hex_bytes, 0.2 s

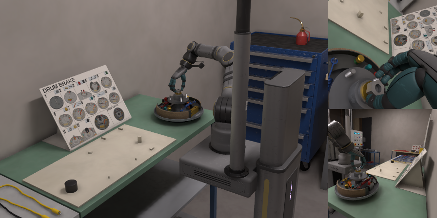R 50 682 1890, -1 100 0, -87 -1 -49, 29, tips 13 19 104, 20 61 105, 5 61 105. Base. Camera 1689, -1 38 92, 100 3 0

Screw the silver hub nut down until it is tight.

7F68027F6800800800B5580080780C8007DF8008007DF800800800800
